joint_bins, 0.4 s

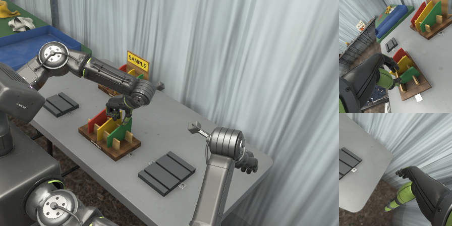R joints 112 81 -71 101 -92 95 -161, 418 -444 243, 0 -1 -100, 100 -1 0, 96, tips 15 -12 123, 21 106 124, 4 106 125, -13 107 122, -28 104 102. L joints 120 -4 -115 72 109 -114 151, 473 38 128, -1 7 -100, -4 -100 -7, 22, tips 15 -28 124, 24 -65 125, 6 -65 126, -10 -40 66, -21 -40 59. Torso joints 244. Base. Camera -253 -701 945, 65 47 -60, 64 -76 11

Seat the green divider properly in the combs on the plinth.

128 128 128 128 128 128 128 255 128 128 128 128 128 128 128 128 128 128 128 128 128 128 128 127 128 128 128 127 129 129 58 128 128 128 128 128 128 128 128 128 128 128 128 128 129 128 128 128 128 128
